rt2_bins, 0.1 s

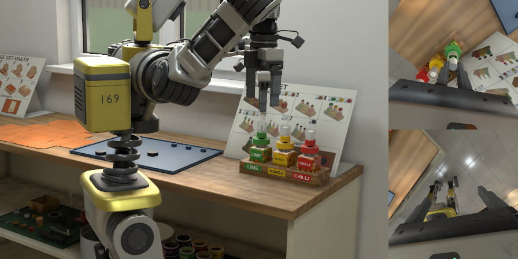R 279 -197 1179, 0 0 -100, 0 -100 0, 110. L 500 204 1067, 0 0 -100, 36 93 0, 19. Base. Camera -405 -1454 1427, 37 90 -23, 93 -37 1

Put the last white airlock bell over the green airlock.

0 128 128 128 128 128 128 0 128 128 119 128 128 128 218 128 128 128
